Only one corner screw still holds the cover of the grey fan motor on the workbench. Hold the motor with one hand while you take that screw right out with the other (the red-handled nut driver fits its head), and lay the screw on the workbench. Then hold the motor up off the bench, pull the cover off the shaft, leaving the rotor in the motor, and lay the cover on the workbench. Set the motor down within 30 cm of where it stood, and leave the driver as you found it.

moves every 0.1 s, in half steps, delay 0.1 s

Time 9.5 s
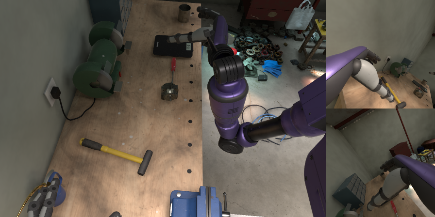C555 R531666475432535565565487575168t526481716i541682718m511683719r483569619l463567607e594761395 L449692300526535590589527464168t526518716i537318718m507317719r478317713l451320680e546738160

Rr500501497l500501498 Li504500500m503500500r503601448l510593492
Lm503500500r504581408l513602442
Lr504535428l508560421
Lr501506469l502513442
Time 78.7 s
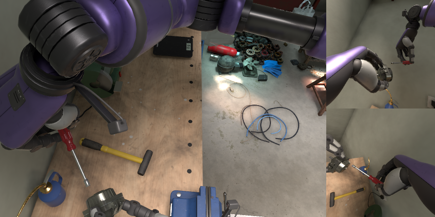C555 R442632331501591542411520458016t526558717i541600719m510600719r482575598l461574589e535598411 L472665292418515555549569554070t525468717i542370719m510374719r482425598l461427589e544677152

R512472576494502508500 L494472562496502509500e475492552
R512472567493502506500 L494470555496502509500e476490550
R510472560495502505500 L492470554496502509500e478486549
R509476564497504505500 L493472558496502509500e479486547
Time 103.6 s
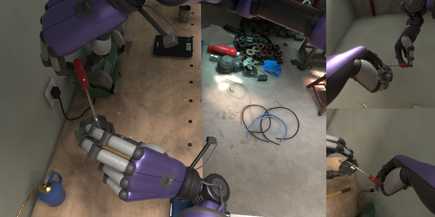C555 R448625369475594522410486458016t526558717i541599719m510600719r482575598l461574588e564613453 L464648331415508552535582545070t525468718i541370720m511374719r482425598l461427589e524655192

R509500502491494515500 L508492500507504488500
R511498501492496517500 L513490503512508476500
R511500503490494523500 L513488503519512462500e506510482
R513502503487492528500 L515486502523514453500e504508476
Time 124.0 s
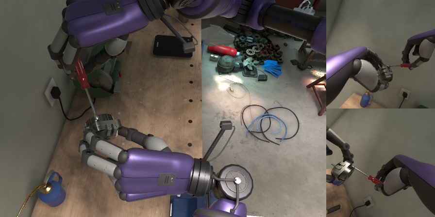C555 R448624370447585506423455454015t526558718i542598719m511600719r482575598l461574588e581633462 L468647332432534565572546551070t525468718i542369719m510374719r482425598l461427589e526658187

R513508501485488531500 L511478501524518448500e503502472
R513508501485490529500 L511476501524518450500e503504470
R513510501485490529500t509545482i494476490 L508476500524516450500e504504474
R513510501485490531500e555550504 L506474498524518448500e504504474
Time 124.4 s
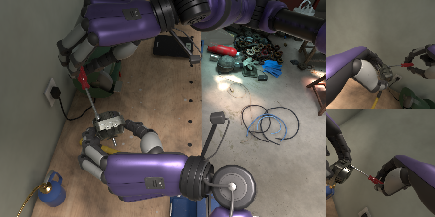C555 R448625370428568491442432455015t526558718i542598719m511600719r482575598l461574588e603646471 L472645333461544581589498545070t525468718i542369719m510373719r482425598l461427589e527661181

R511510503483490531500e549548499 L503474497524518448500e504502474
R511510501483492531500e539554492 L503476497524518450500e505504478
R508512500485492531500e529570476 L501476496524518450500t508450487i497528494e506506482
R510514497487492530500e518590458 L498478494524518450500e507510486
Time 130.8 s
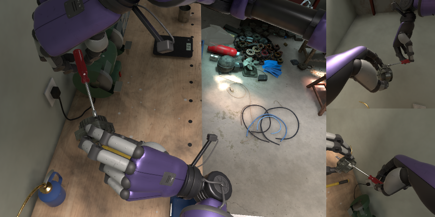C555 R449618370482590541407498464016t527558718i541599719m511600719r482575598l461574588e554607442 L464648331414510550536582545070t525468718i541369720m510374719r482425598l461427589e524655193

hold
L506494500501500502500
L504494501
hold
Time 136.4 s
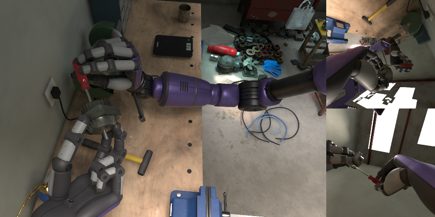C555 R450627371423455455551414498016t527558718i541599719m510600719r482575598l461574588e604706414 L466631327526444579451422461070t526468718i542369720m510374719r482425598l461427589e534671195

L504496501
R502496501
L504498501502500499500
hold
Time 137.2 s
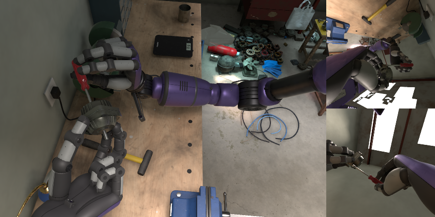C555 R450627371423455455551414498016t527558718i541599719m510600719r482575598l461574588e604706415 L466631327526444578451422461070t526468718i542369720m510374719r482425598l461427589e534672195

R499492511501502496500
R499492513502502493500
R501492512505504488500 L508494500496498509500t504450487m500521494
R504492507509508481500 L511490501488492526500
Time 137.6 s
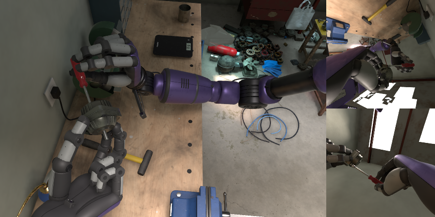C555 R448627373420461455546411495016t527558718i541599719m510600719r482575598l461574588e606705419 L466631327527445579453421461070t526467718i542369720m510373719r482425598l461427589e534671194

R507490502512510474500 L515486502480486542500
R510486499515510469500 L519486503475484554500
R510484497516510467500 L519488503474484557500
R510484499516512467500 L520492505474482557500
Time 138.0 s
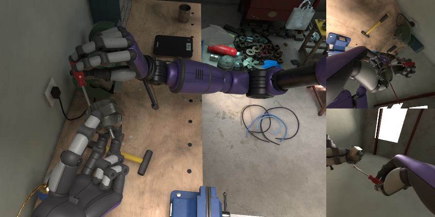C555 R447626373412482457527405485016t527558718i541599719m510600719r482575598l461574588e614703428 L469631328533466588484406470070t525467718i542369720m510373719r482425598l461427589e532669187

R508486498516512467500 L518494506474482557500
R508484498514510467500 L520494505474484557500
R507482496515510469500 L518496506473484555500
R505484497517510469500 L519502508475484554500
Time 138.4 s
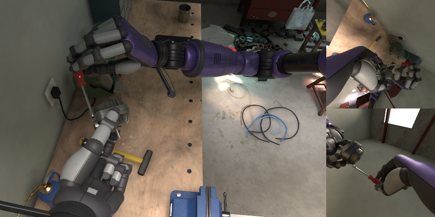C555 R447626373407511464499404473016t527558718i541599719m510600719r482575598l461574588e622691446 L472633330529498596529405489070t525467718i542369720m510373719r482425598l461427589e529663175

R505482497517508469500 L519504508475484554500
R506482498515508469500 L517504508476486552500
R504484499513508472500e458372567 L515504509479488547500
R502486499514506474500e453386550 L513506509480488542500
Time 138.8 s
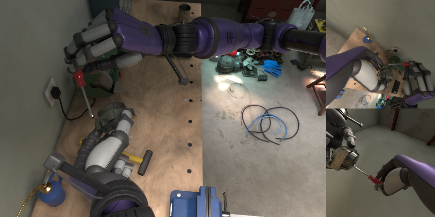C555 R447625372411536474474410464016t527558718i541599719m510600719r482575598l461574588e620668465 L474637332512524596565425511070t524467718i542369720m510373719r482425598l461427589e526656169

R502488499514504474500e449400534 L510508508480488541500e490480509
R503488495514504474500e445414521 L510508506482488540500e490482511
R501484496512502476500e442428507 L508506506482488540500
R498484494513502478500e437446496 L508510506483488538500
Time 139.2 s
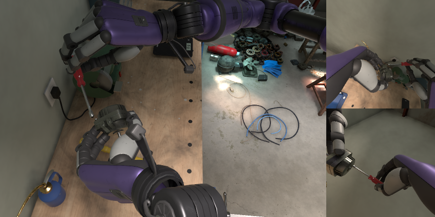C555 R446624372420558484453423457016t527558718i541599719m510600719r482575598l461574588e611644475 L474640333489540591585456529070t524467718i542369720m510373719r482425598l461427589e524651171

R496482493515502477500e427466482 L506510507483488538500
R497482490516502475500e419470474 L506514507482488540500
R497480488518504475500 L503512505478488543500
R499478488520506474500 L503514505477486547500
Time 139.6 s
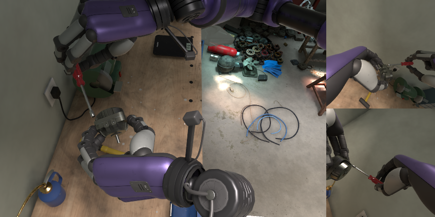C555 R445623372431572493440437451016t527558718i541599719m510600719r482575598l461574588e602637473 L473643333470545584590485540070t524467718i542369720m510373719r482425598l461427589e523650175

R500476485521508472500 L502514506476484552500e495496535
R500478485521512472500 L500518506477482554500e495494536
R500478485524514473500 L495516503477482554500t508450487m500522493e495492536
R503480487524516473500 L492516502475484554500e497494536
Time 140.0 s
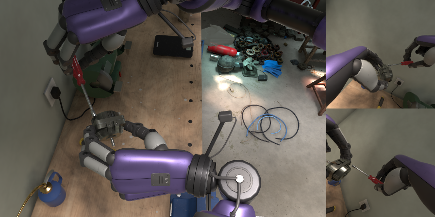C555 R445621370450586512423463448016t527558718i541599719m510600719r482575598l461574588e579624463 L470646333440539570580534550070t524468718i542369720m510373719r482425598l461427589e521647185

R505480486524520473500 L492516500475482554500e497494534
R505482488522522474500 L490514501477484554500e506514531
R506484490522522474500 L490510501477484554500e520550522
R509488494517522479500 L489508497479486545500e526560512
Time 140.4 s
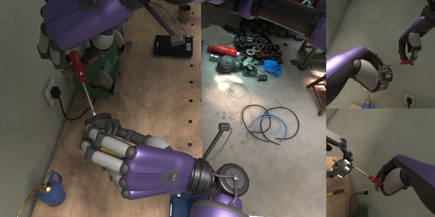C555 R447618370472591532411488457016t527558718i541599719m510600719r482575598l461574588e560611449 L466647332418520554550572548070t525468718i542369720m510374719r482425598l461427589e522650193

R509492494512518484500 L495506497486490535500e524550504
R507492496508510492500 L499500498494496518500
R504494499 L504500501499500504500
hold
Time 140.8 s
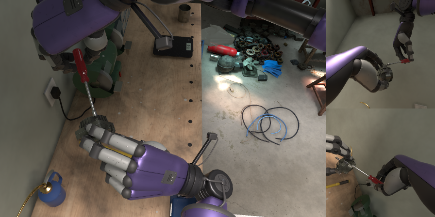C555 R449617370484590540407499465016t527558718i541599719m510600719r482575598l461574588e554605442 L465648331413510549535582545070t525468718i542369720m510374719r482425598l461427589e525656194

hold
R509502494501498502500
R514504490 L503496497502500501500
R514502490499498502500
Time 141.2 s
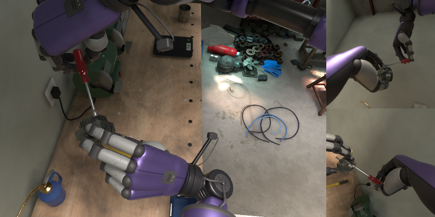C555 R449618370482590540407498464016t527558718i541599719m510600719r482575598l461574588e554606443 L465648331414511549536582545070t525468718i542369720m510374719r482425598l461427589e525656194

R508500492499498502500
R505504497499498502500
R501510498497498503500
R502512499497498505500
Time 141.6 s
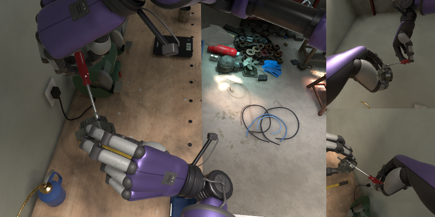C555 R450619369479590539407495462016t526558718i541599719m510600719r482575598l461574588e556608444 L465648331413510549535582546070t525468718i542369720m510374719r482425598l461427589e526657193

R502510501497498505500
R502508501492496502500
R499510504484492500500
R498516507479492499500 L503494503
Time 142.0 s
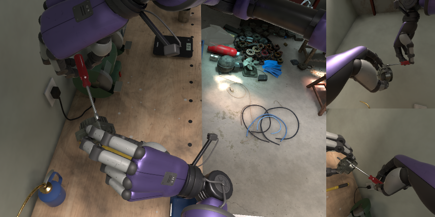C555 R449622369477592532409491460016t526558718i541599719m510600720r482575598l461574588e559612448 L465648330413510549535581546070t525468718i542370720m510374719r482425598l461427589e526657193

R496520509477492500500
R500516506482492503500
R506508500487494507500 L503494503500500500500
R510500497491496513500 L507492502504504491500
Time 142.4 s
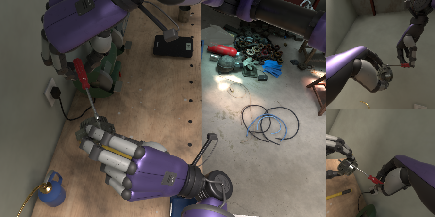C555 R447625370475595520411485457016t526558718i541599719m510600719r482575598l461574588e564617452 L465649331413510549535581546070t525468718i542370719m510374719r482425598l461427589e526657193

R512498497492496517500 L511488503510508477500
R514500498490492523500 L514484505517512462500
R515502500487490528500 L516482506520514451500e508516481
R516504504483490531500 L516480506523516446500e505512480
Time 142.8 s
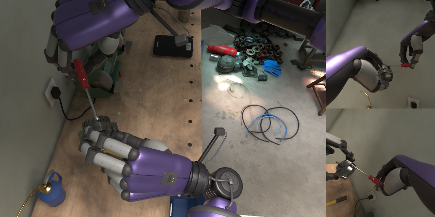C555 R448625370458590511418467454016t526558718i541599719m510600719r482575598l461574588e577625462 L467648331423526558559563551070t525468718i542370719m510374719r482425598l461427589e527660190

R515504502483490531500 L516478506524516448500e505510480
R515504500483490531500 L513478503524516448500e505508478
R513504501483490531500 L513478501524516448500e505508478
R513506503485490531500 L510476499524516448500e504506476
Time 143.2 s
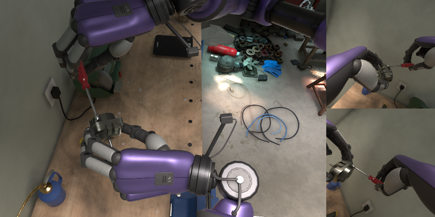C555 R448625370439580500430446454016t526558718i541599719m510600719r482575598l461574588e590633469 L470647332442541570581529551070t525468718i542369719m510374719r482425598l461427589e528662187

R511508503485490531500e557544514 L508476500524518450500e504506476
R511508503483490529500e553538511 L506476498524518450500e505506478
R511510501483490529500e545540505 L505476497524516450500e504506482
R511508501485492529500e533550493 L503474497523516453500e502504485
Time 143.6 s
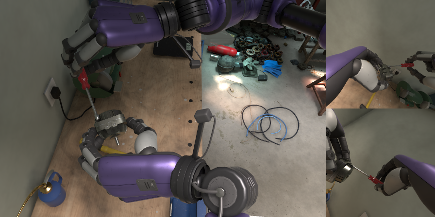C555 R449625371422560485450425456016t526558718i541599719m510600719r482575598l461574588e611642475 L473643333472545585589480540070t525468718i542369720m510374719r482425598l461427589e529664182

R511510501486492526500e522564482 L503478497521516455500e503504487
R508510500488492526500e513580470 L501478496522514457500e506506490
R506510498488492526500e507596457 L497480495522514459500e504504491
R506512498488492526500e503612439 L495482497522516457500e493484475
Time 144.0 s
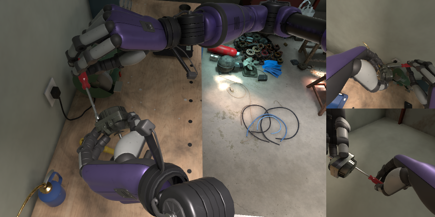C555 R450625371412541475470413461016t526558718i541599719m510600719r482575598l461574588e620657472 L474640332496537593579444525070t525468718i542369720m510374719r482425598l461427589e530665181

R506514498486492526500e500628421 L495482495523516455500e485466460
R506512498485494529500 L492478492524516450500e483464461
R506514498485494531500 L491480490525518448500e494486485
R504514499485492531500 L490480492526518450500e503506510
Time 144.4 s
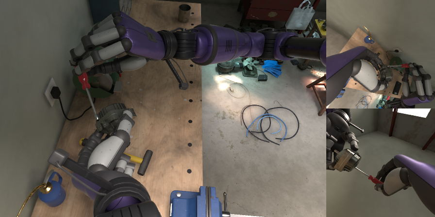C555 R450626371408522467489406467016t526558718i541599719m510600719r482575598l461574588e624676460 L474637331515521597557418509070t525468718i541369720m510373719r482425598l461427589e528661174

R502514499483492531500e472600385 L488484495526518450500e498498507
R502514499483492529500e464586387 L486486495528516449500e497496511
R501512498485492531500e455570392 L483488492528514449500
R501510496485490531500 L486490493528516449500
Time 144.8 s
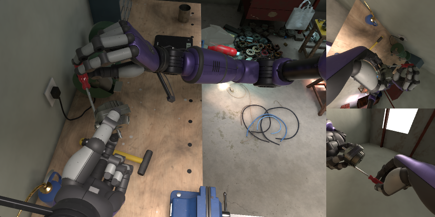C555 R450627372409493460517404479016t527558718i541599719m510600719r482575598l461574588e622701434 L471633329531490594514402485070t526468718i541369720m510374719r482425598l461427589e528662175

R499512498485490529500 L489494497528516449500
R498510499485490529500 L488496501528514449500
R497508497485490529500 L489498499527514447500
R498506494486492526500 L491500498527514452500
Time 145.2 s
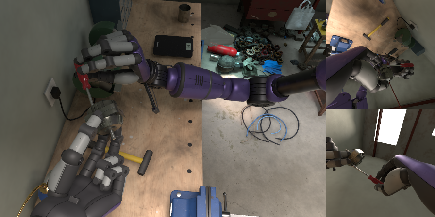C555 R450628372415470456538408489016t526558718i541599719m510600719r482575598l461574588e615707421 L468631327533464588478407471070t526468718i542369720m510374719r482425598l461427589e530666183

R498506494489492521500 L492500500523512461500
R499502496493494514500 L497498503518508473500
R501498496497496505500 L503494505509502487500
hold
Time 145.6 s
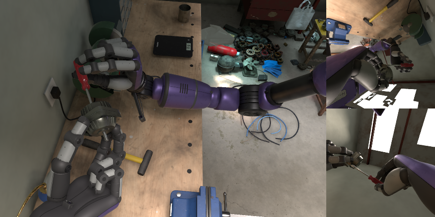C555 R450628372423454455552415498016t526558718i541599719m510600719r482575598l461574588e604708410 L466632326527445579451422463070t526468718i542369720m510374719r482425598l461427589e533670193

hold
hold
R501500502501500498500
R500496506501500496500 L503494503
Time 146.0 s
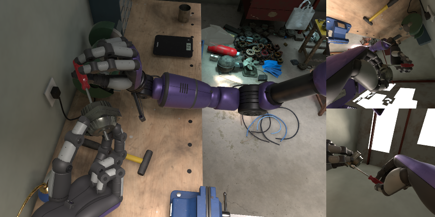C555 R450628372423455455551414498016t526558718i541599719m510600719r482575598l461574588e604708410 L466631326526445579451421462070t526468718i542369720m510374719r482425598l461427589e533671193

R500492508502502493500
R501492512504504491500t506546481i496476490 L507492502501500504500
R503492510508506483500 L509492502492494519500
R503492505510506477500 L513490503483488538500
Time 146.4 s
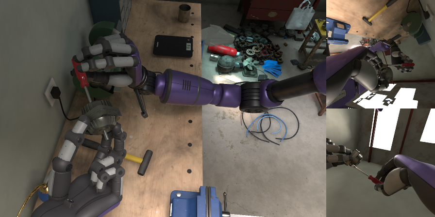C555 R449628374419461455546411495016t527558718i542599719m510600719r482575598l461574588e606707413 L466631327528446579453420462070t527468718i542369720m511374719r482425598l461427589e533670194

R508486500513508472500 L519484501478484549500
R510484497517512469500 L521486503475484554500
R510484499516512467500 L520490505474482557500t504450486
R508484500516512467500 L518494506474482557500
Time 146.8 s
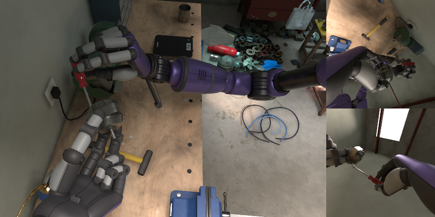C555 R448627373410490458520404481016t527558718i542599719m511600719r482575598l461574588e619702432 L470632329533475591496403475070t526468718i542369720m511374719r482425598l461427589e530666180

R506484500516510467500 L520496505474484557500
R506482498515510469500 L520498505474484557500
R506482498515510471500 L519498508475484554500
R505484497515508471500 L519500508476486550500
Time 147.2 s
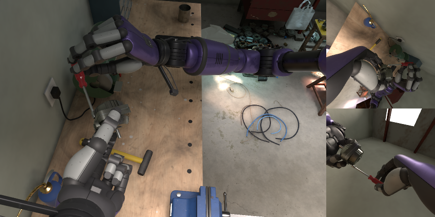C555 R448626373408517466493405470016t527558718i542599719m511600719r482575598l461574588e623685453 L473634330525506597540408496070t525467718i542369720m511373719r482425598l461427589e527659171

R504482499514508474500 L516502506479486545500
R504484499514508476500 L514504507480488542500e486470495
R504486499512506476500e459376563 L512506507482488540500
R504486501512506476500e457384549 L512504507481490538500
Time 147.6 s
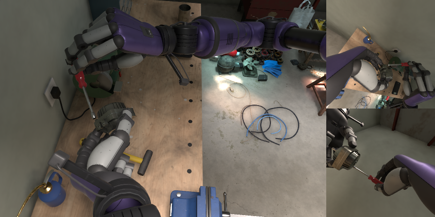C555 R447625372411539475472411463016t527558718i542599719m511600719r482575598l461574588e620660470 L473637332508527596568428514070t525467718i542369720m510373719r482425598l461427589e525653168

R502488501512504476500e455398535 L512506507483490536500
R504486499510504477500e452410523 L510506508484490535500
R501486498511502479500e450420513 L510506506484490533500
R499486496511500480500e444438500 L507508504483490531500
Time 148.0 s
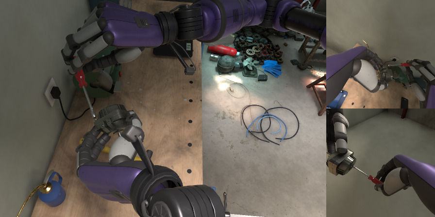C555 R447625373419556483455421457016t527558718i542599719m511600719r482575598l461574588e614641476 L474640332491539592583452528070t525467717i542369720m510373719r482425598l461427589e523649170

R497484495511500480500e440454491 L508508506484490533500
R496482493514502476500e424468479 L506512507482488540500
R495478489520506472500e403480463 L506514507478486549500
R498476484523506469500e390482452 L506516507476484552500
